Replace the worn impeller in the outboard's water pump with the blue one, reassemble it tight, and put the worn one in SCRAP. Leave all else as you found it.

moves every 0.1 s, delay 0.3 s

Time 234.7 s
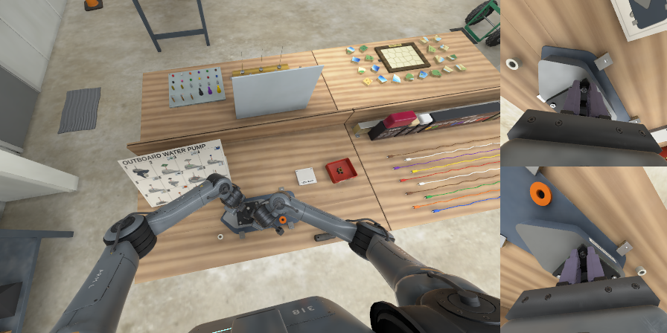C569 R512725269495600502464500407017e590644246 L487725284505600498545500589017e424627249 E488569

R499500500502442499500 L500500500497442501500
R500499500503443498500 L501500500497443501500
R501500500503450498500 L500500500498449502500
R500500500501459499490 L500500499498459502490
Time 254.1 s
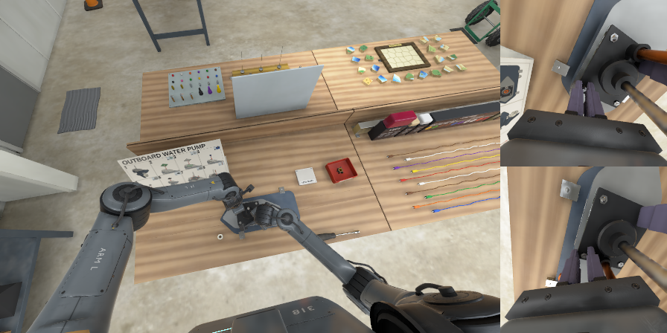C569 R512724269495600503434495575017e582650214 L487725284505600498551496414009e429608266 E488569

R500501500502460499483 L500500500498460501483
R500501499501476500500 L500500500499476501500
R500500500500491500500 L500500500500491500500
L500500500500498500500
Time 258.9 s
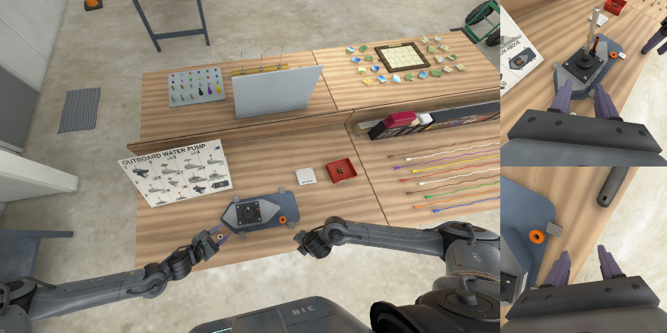C569 R559719244500600500578500438052e631618243 L476701256558564550565500424042e376609215 E488569

R524505504499447500500
R524504505500447501500
R525504504500447501500
R524505504500447500500
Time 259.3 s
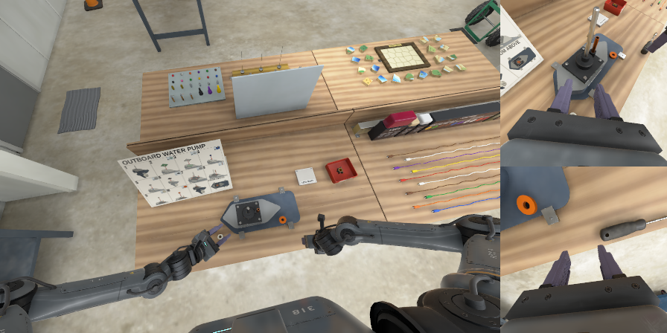C569 R570722246501600500599499513052e635609246 L476702256558564550565500424042e376609215 E488569

R523505504500446500500
R524504504500447500500
R524504504500449500500
R519503504500458500500
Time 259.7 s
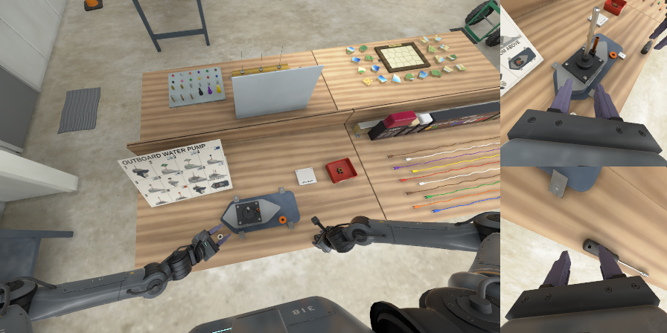C569 R581724247500600500559500581052e639602247 L476701256558564550565500424042e376609215 E488569

R514503503500470500500
R507502501500483500500
hold
hold
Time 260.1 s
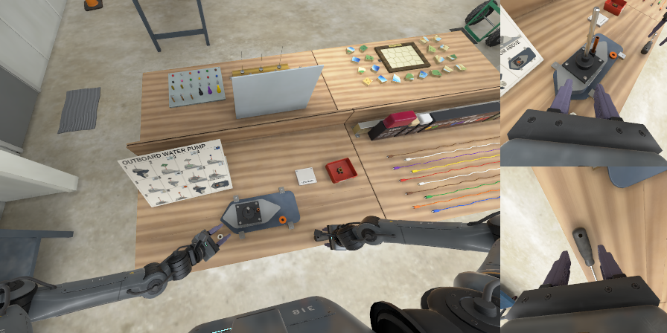C569 R590725249500600500495500600052e641597247 L476701256558564550565500424042e376609215 E488569

hold
hold
R500502500501500496500
R501504500501500491500e491512509
R501508499502500485500
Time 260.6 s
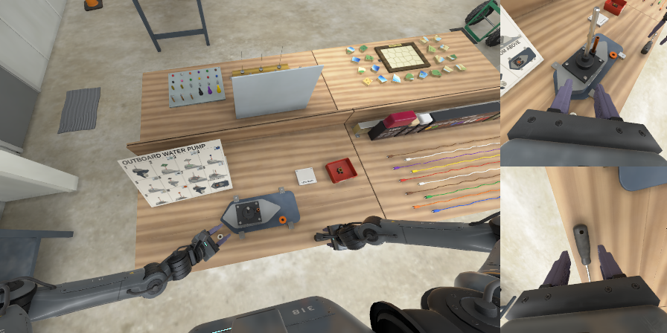C569 R591726249500600500485500599052e642597247 L476702256558564550565500424042e376609215 E488569

R502510500503500480500
R501510499503500478500
R501509501504499478500
R501508501504499479500
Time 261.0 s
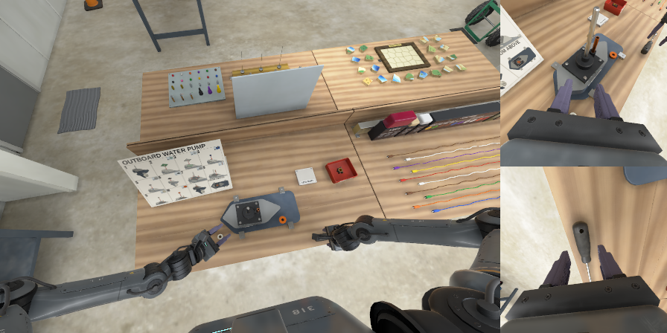C569 R592727249513599502485500599052e638602250 L476701256558564550565500424042e376609216 E488569

R501508500503500482500
R500509499502500488500
R500511499501500494500
R501514500500500497500
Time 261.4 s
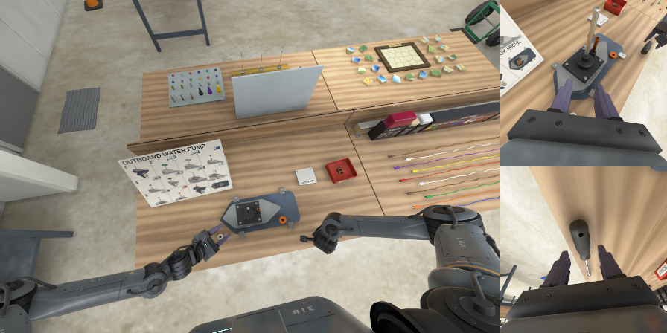C569 R592732249543590507484500599052e624620253 L476701256558564550565500424042e376609215 E488569

R501515500500500499460
R500510500500500500460
R500503500500500500460
R500500500500500500460
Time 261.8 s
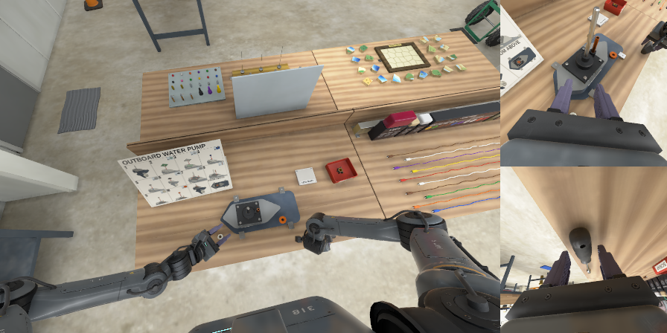C569 R592737249553584509484500599052e615629252 L476701256558564550565500424042e376609216 E488569

R500500500500500500466
hold
hold
hold
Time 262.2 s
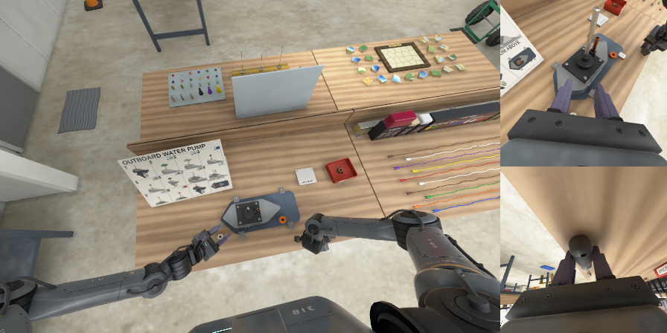C569 R592739249554584509484500599033e614629252 L476701256558564550565500424042e376609215 E488569

R500487500
R499473500500499501500
R495463503499494506500
R490458506497489512500
R487457508495485516500
R485458507493483518500
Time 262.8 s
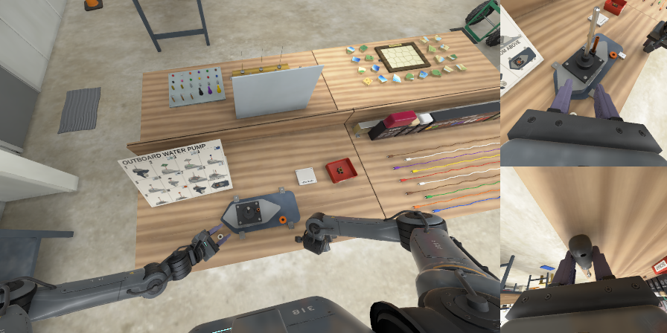C569 R592733249552585509483500599033e616628251 L476701256558564550565500424042e376609215 E488569

R482458505491482519500
R480457505490482520500
R477460506489486520500
R474464507489491519500
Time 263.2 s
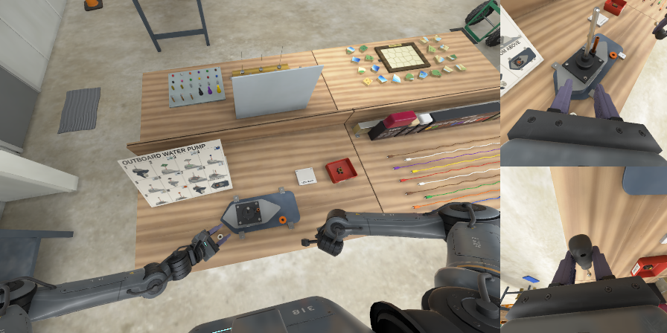C569 R586715252530595512463500593033e632608254 L476701256558564550565500424042e376609215 E488569

R469469509488499519500
R463474510488508520500
R459477512488513520500
R458478512489515521500
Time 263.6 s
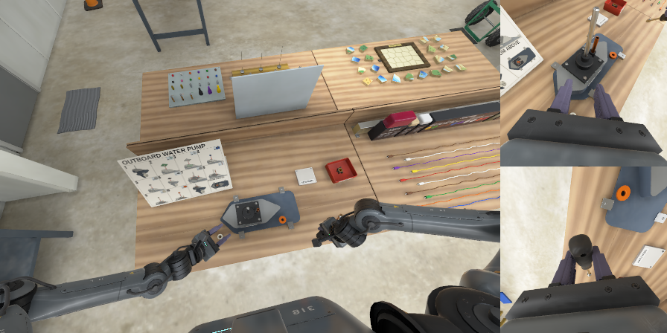C569 R576697254499600500444500583033e643589251 L476701256558564550565500424042e376609215 E488569

R457478514491516522500
R458478515492516522500
R457477516493516522500
R457477516495516522500
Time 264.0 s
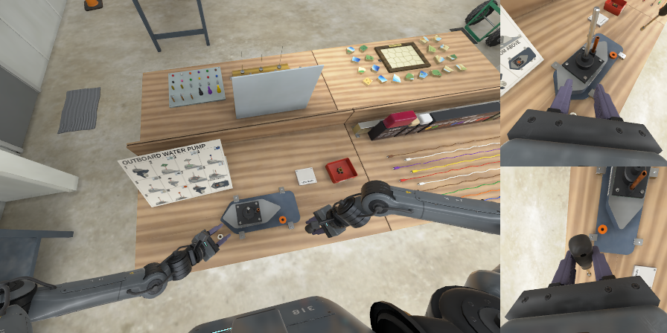C569 R559687259468593485459500591033e644585251 L476701256558564550565500424042e376609215 E488569

R459479514497515522500
R461481511499513520500
R466488504502507514500
R472495496505501507500
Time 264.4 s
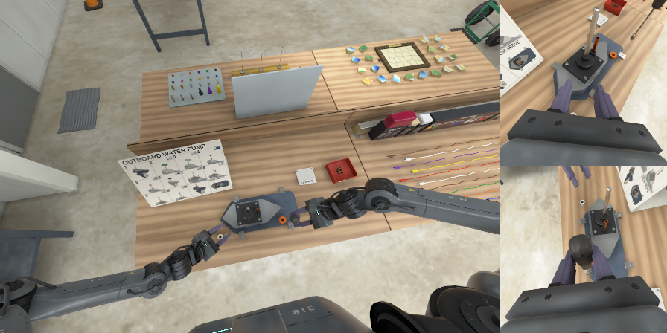C569 R541677265436576487481500598033e645584249 L476701256558564550565500424042e376609215 E488569

R474501489507496503500
R474504484509492500500
R474506481510491499500
R475507480511490499500e486520512
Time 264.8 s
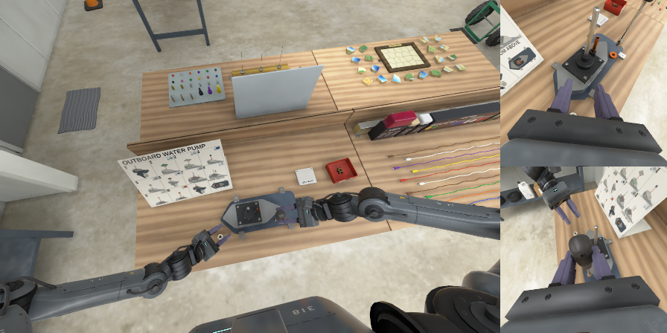C569 R526671267420560496492495600033e643589250 L476701256558564550565500424042e376609216 E488569

R477506481510490499500
R480505485509492499500
R488503490505495500500
hold
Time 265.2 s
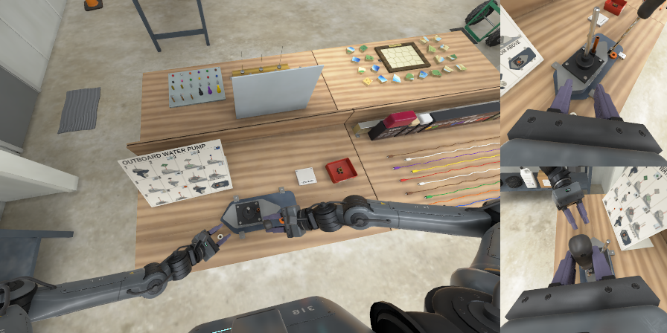C569 R515674259421561495479480596033e638598254 L476702256558564550565500424042e376609215 E488569

hold
hold
hold
hold
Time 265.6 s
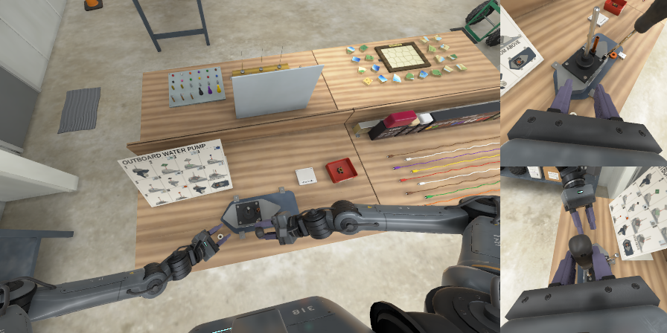C569 R509675255422562494471472592033e634603257 L476701256558564550565500424042e376609216 E488569

hold
R502505501502498499500
R504510501503497499500
R505511501502497499500
R504510500501497499500
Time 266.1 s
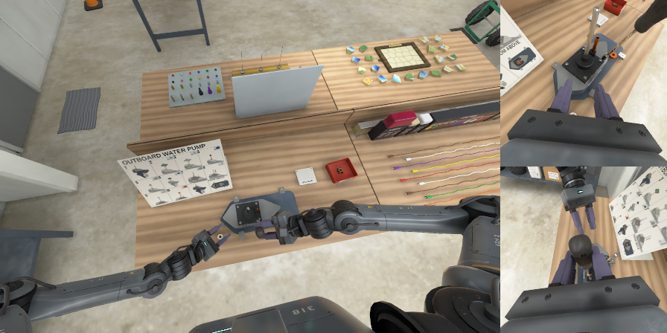C569 R509675255422562494471473592033e634603257 L476701256558564550565500424042e376609215 E488569

R502508500
R500506501501500500500
R500504502
R500501504500501500500
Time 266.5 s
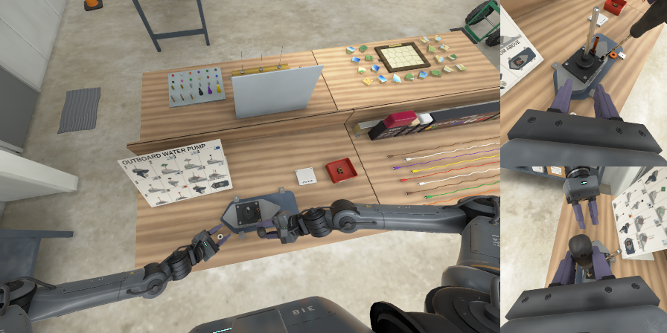C569 R511679255423564492466470589033e633604257 L476701256558564550565500424042e376609215 E488569

R500500506499502500500
R501499509498502500500
R501498514495502500500
R501497519491502500500
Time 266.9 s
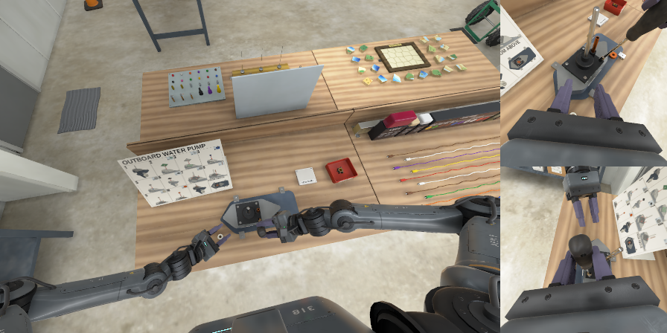C569 R511681256423564492467470589033e633605257 L476701256558564550565500424042e376609215 E488569

R501497521489502500500
R501498521489503500500
R501500517491503500500
R500500512493503500500
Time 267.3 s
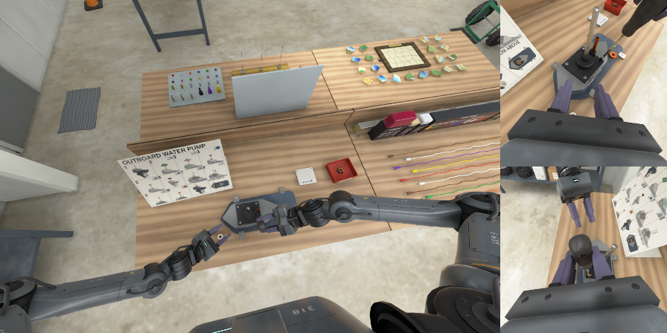C569 R511680261423562487469481593033e632604260 L476701256558564550565500424042e376609215 E488569

R500500507
hold
hold
hold
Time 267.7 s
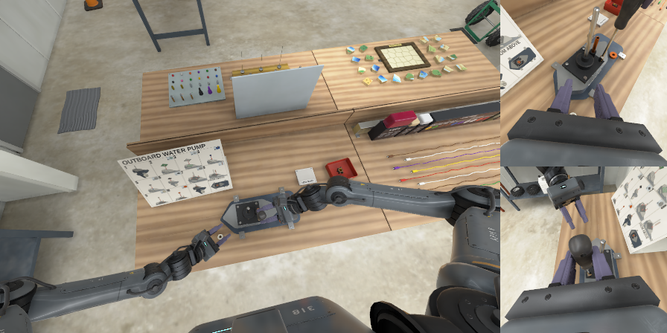C569 R511680269421558480472496596033e630604263 L476701256558564550565500424042e376609215 E488569

hold
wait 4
R500501502501505500500
R500501502501510500500
R500500501502514500500
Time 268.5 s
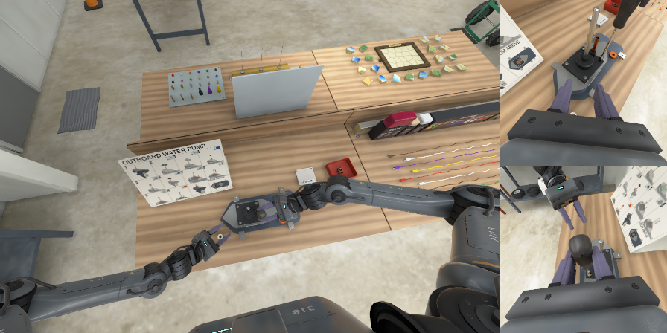C569 R511680269421558479473497596033e630604263 L476701256558564550565500424042e376609215 E488569

R500500502501517500500
R500500502501519500500
R500500502501520500500
R500500502501520500500
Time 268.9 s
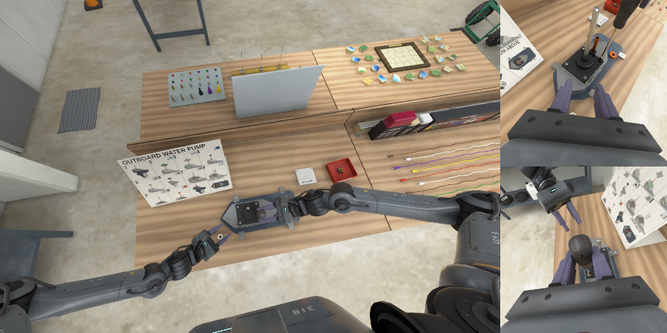C569 R511680269419558492487497599033e632604259 L476701256558564550565500424042e376609215 E488569

R500500503501519500500
R500500503501519500500
R500500502501519500500
R500500502501520500500
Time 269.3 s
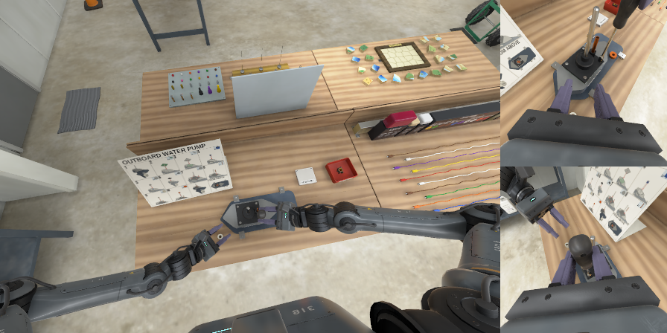C569 R511680269420558514515497599033e635605253 L476701256558564550565500424042e376609216 E488569

R500500502501520500500
R500500503501520500500
R500500503501520500500e487525485
R501500503501520500500
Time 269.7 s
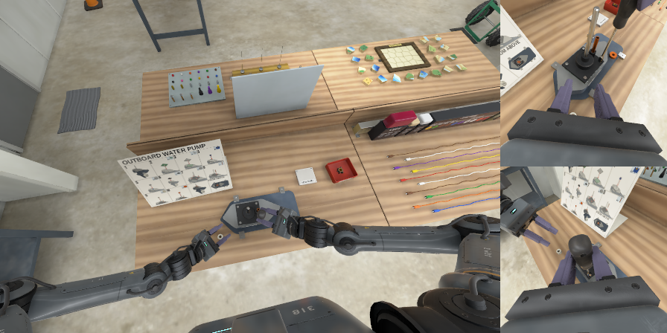C569 R511680270427558535541497591033e634611247 L476701256558564550565500424042e376609216 E488569

R501500503501520501500
R501500503501520501500
R500500502501520500500e472532482
R500500502501517500500e466525511
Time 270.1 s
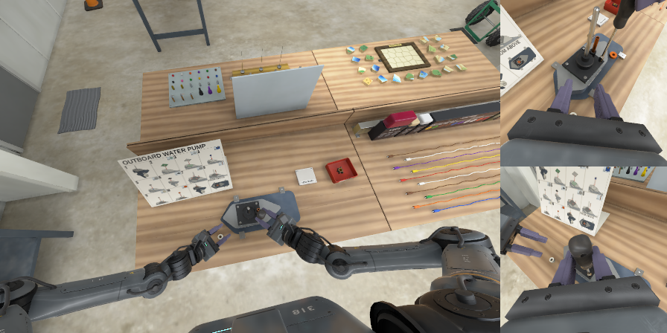C569 R512680270438558553563497577033e630620241 L476702256558564550565500424042e376609216 E488569

R500500502501514500500e460517544
R501500503501509501500e467509541
hold
hold
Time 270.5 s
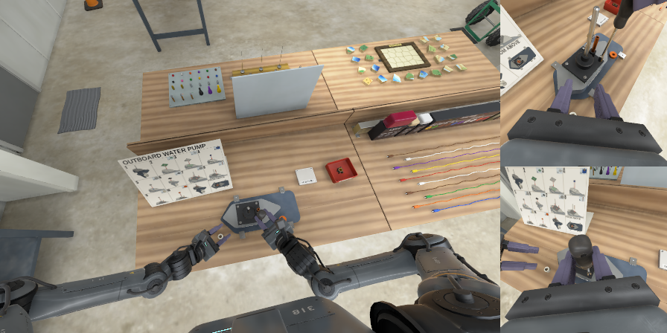C569 R512681270453558566579496561033e619632237 L476702256558564550565500424042e376609216 E488569

R499500503502503500500
R499500503
hold
R499497502502499500500
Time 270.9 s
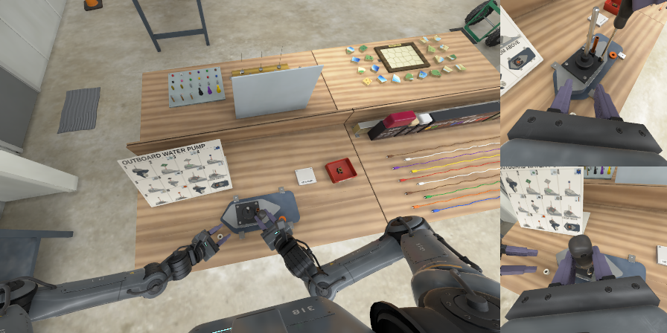C569 R512680270455559567582497557033e612632249 L476702256558564550565500424042e376609216 E488569

R499494502502494500500e514491500
R500487503502492500500e519486501
R501480503502494500500e516487505
R500482506501489501500e524471518
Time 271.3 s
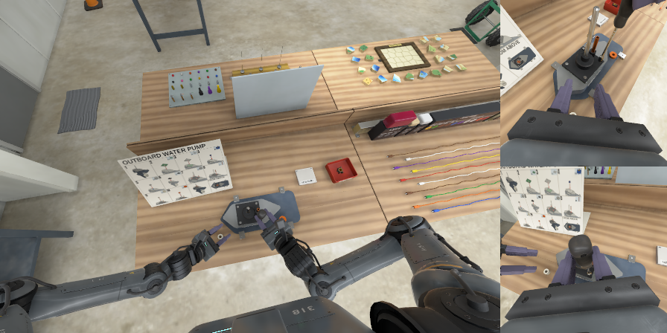C569 R512680270454559566581497559033e612632249 L476702256558564550565500424042e376609216 E488569

R502490512500480501500e538445528
R508496516500474500500
R510498515500472499500
R508500511500471499500
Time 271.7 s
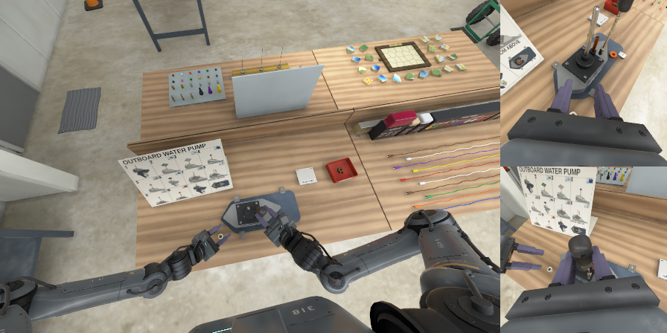C569 R512673272443557559570497571033e620624252 L475702256558564550565500424042e376609216 E488569

R507501510500471498500
R504502506502472496500
R499504500505473495500
R493505496507474496500
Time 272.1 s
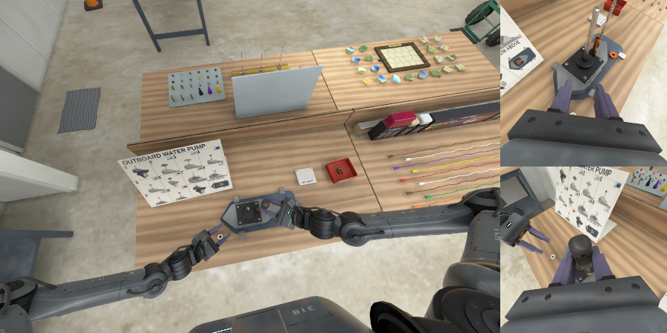C569 R515672278424557532536495593033e634599260 L476702256558564550565500424042e376609215 E488569

R490505494508474497500
R490505493509474497500e483497523
R491505492510474498500e480494526
R492505493510475499500
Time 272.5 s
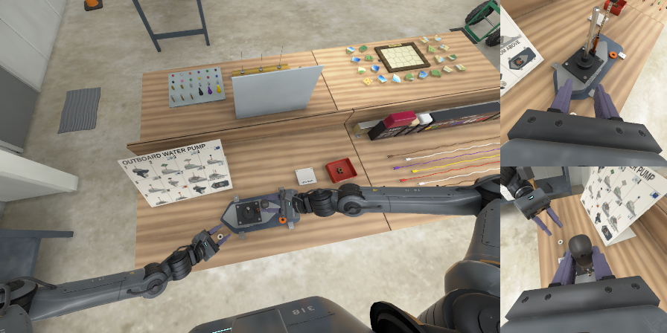C569 R513674278421561505495486599033e634592265 L476702256558564550565500424042e376609216 E488569

R492505494509477500500
R494503496506485500500
R498501498502494500500
hold
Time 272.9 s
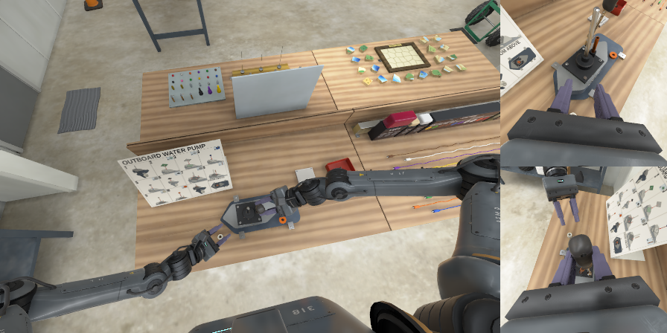C569 R510676275424563484458473587033e626590276 L476701256558564550565500424042e376609215 E488569

hold
hold
hold
hold
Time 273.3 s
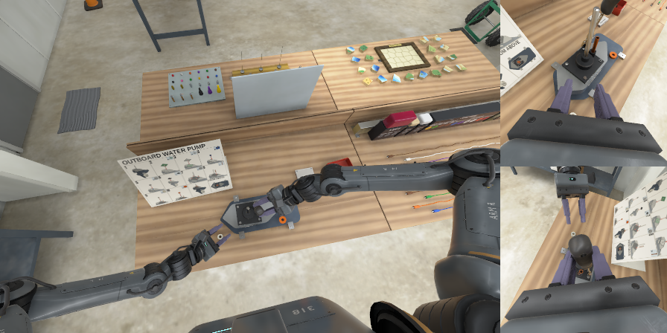C569 R509677274426564479450470581033e622590279 L476701256558564550565500424042e376609215 E488569

R503505501
R506510502
R505510501499501500500
R502507500
R500504502
R499501505500501501500
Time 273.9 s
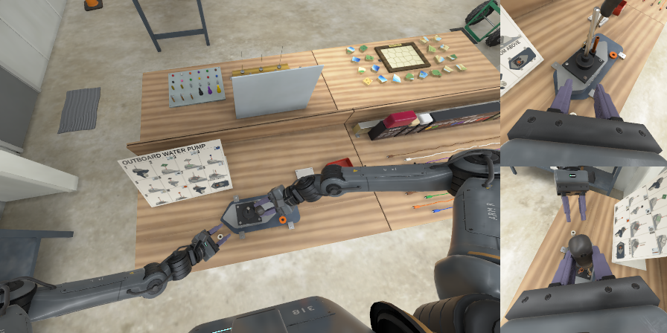C569 R510679274426564479451470581033e623591278 L476701256558564550565500424042e376609215 E488569

R499499506499501501500
R498499508498501500500
R497498513494502499500
R497497518491502499500
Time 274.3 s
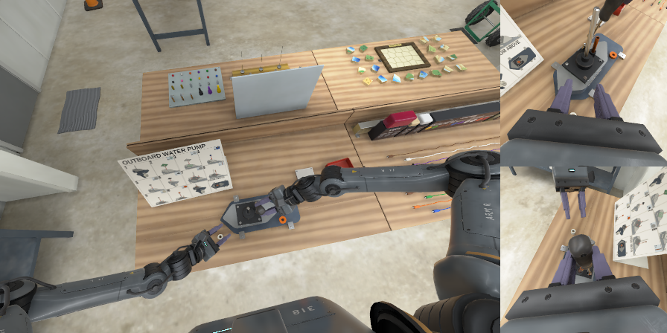C569 R510681275426564479452471583033e622592278 L476701256558564550565500424042e376609215 E488569

R497498520489502499500
R497498521488503499500
R497498517490503499500
R498500512493503499500
